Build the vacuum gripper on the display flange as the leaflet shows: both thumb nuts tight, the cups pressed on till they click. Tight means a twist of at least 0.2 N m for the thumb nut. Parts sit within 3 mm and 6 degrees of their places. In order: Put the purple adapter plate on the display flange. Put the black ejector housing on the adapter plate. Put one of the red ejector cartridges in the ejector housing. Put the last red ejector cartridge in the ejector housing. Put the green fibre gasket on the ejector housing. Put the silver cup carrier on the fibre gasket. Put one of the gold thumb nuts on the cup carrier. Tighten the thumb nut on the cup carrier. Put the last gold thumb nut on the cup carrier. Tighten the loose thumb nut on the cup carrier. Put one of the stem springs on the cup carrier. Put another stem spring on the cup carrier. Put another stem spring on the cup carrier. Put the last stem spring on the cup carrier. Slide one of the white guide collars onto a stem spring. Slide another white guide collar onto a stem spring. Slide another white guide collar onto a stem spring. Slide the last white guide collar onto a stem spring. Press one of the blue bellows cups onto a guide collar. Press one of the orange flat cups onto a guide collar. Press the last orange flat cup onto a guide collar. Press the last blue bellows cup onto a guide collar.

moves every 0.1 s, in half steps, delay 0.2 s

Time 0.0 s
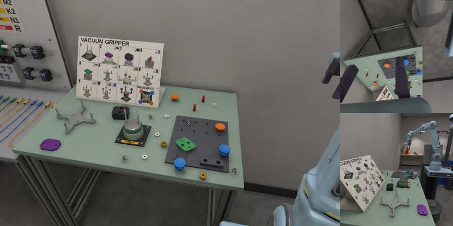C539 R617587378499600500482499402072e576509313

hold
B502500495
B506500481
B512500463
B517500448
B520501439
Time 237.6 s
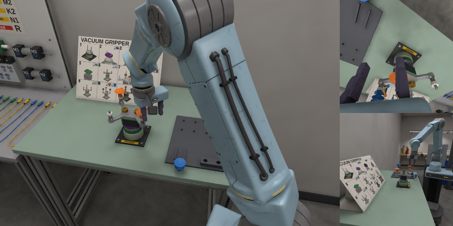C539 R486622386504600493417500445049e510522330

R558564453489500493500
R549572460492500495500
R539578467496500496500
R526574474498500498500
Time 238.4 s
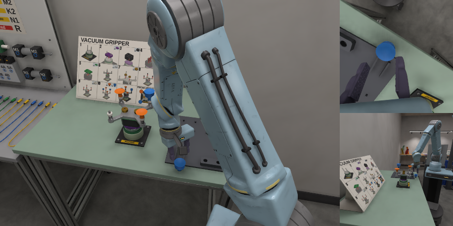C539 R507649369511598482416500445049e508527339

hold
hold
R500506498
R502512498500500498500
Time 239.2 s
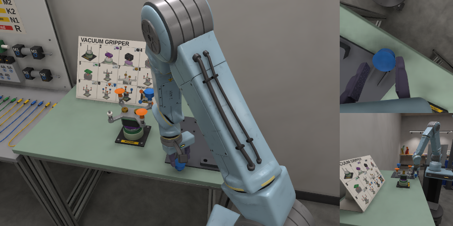C539 R508655368512598482416500445049e506530342

hold
hold
R500500500500500500487
hold
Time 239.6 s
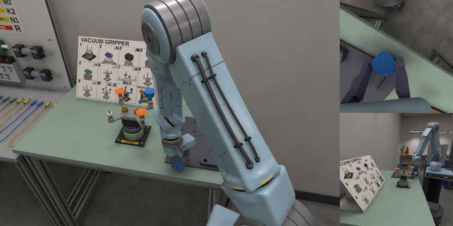C539 R509657368512598482417500445043e505532345

hold
hold
R500498500
R498486502500500500490
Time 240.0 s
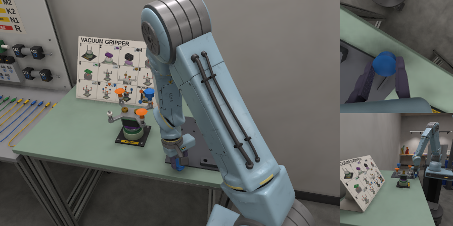C539 R509657368512598482417500445036e505532345

R496470506
R495458508
R493452509e509476465
R493456507
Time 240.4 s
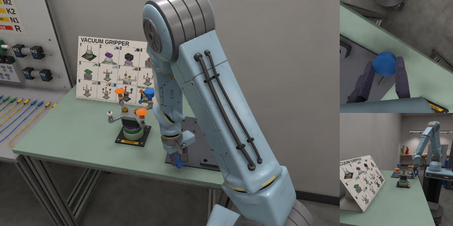C539 R509654369512598482416500445036e506530342

R493466507
R496484504
R500496500
hold
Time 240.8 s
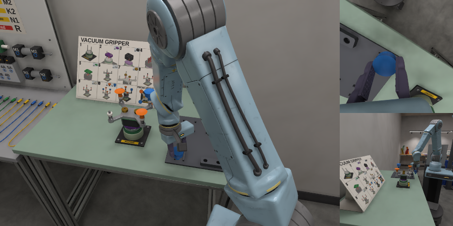C539 R507644370512598482417500445036e509525336

hold
R498476502
R496450502
R490422505
R479410510
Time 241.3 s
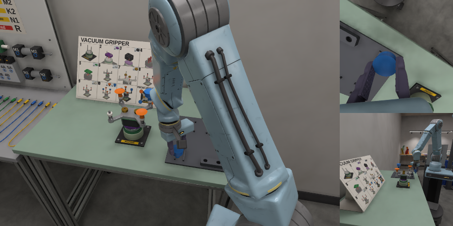C539 R507640371512598482416500445036e510524335

R463408517
R448414524
R431428536
R417444541498500502500
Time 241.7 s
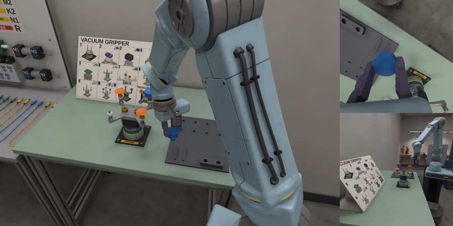C539 R502624373512598483417500445036e516517326

R407464546
R402478548
R402492548
R402498548500500502500
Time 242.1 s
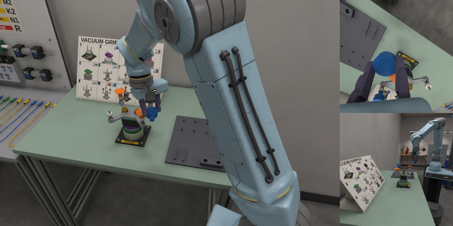C539 R483610382511598482417499445036e512520327

R402500548
R402500548
R403506546
R415514541500500502500
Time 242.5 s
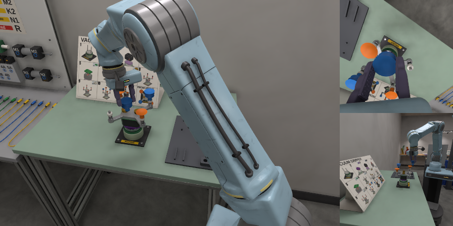C539 R461609393511598482416499445036e499531336

R442528527
R475538512
R492526505500500502500
hold
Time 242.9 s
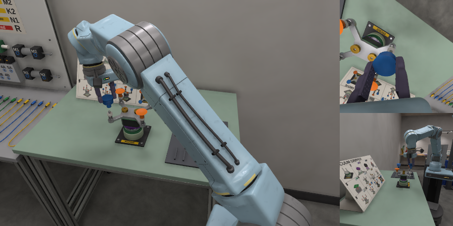C539 R446612399511598482417499445036e489545345

hold
hold
R502506500
R502510500e494504496
R500512500e494504496
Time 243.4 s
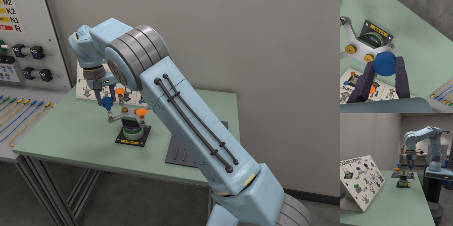C539 R445616400510598482417498445036e488546346

R500512500e496504500
R500512500e498504500
R500512500e498504500
R500510500e498502500
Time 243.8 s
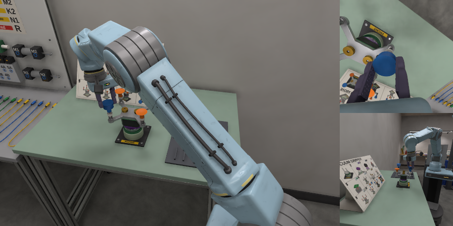C539 R446618400510598482417498445036e487547345

R500510500e498502502
R500508500e498502500
hold
R500502500
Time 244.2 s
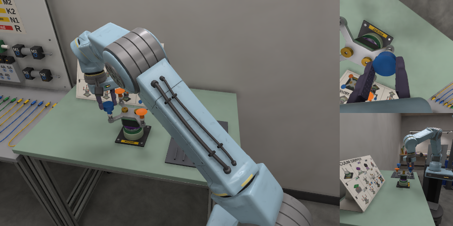C539 R446620400510598481417498445036e487548346

R500498500
R500496500
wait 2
R500498500
R500500500500500500515
R500500500500500500510
hold
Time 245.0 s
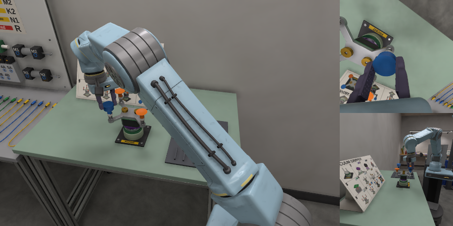C539 R446620400510598481417498445036e487548346

hold
hold
R498500498
R494498496
R494480500
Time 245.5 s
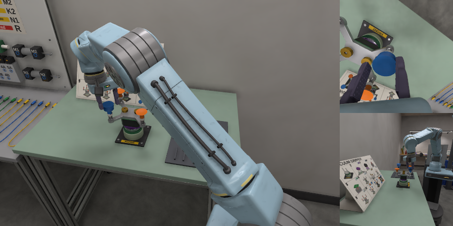C539 R446620400510598481417498445046e487548346

R498458506
R506438500
R513426487
R522426476
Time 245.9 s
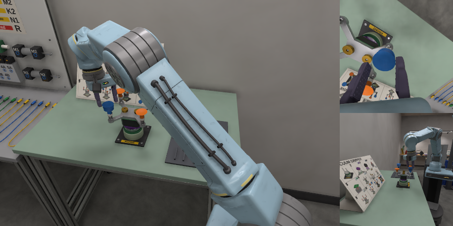C539 R445617400510598481417498445046e487547346

R530434471
R528450474
R520462480
R509482491
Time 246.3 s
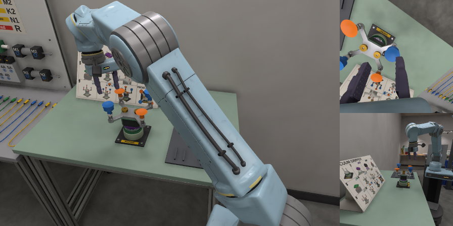C539 R449600396510598482417498445046e493538341

hold
hold
R500500500
hold
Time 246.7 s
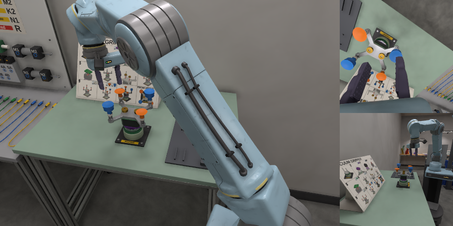C539 R452595393510598481417498445046e496535338

hold
hold
hold
hold
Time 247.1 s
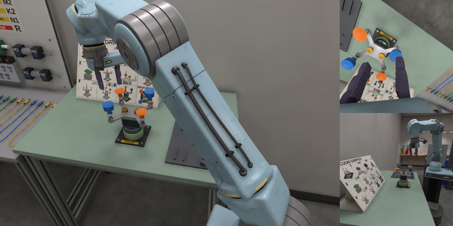C539 R452595393510598481417498445046e496535338

hold
hold
hold
hold
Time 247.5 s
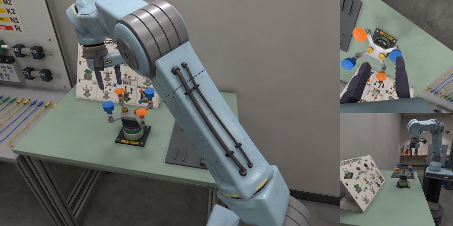C539 R452595393510598481417498445046e496535338

done
